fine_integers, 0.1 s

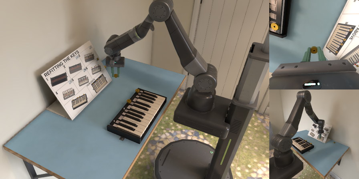R 589 38 104, 0 0 -100, 91 42 0, 22. Base. Camera -75 1109 1004, 35 -70 -63, -89 -45 1
58935,3840,10382,16945,26414,-2,2239,0,0,0

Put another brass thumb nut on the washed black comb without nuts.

54970,8538,10417,11497,29289,66,10,10,4,-2
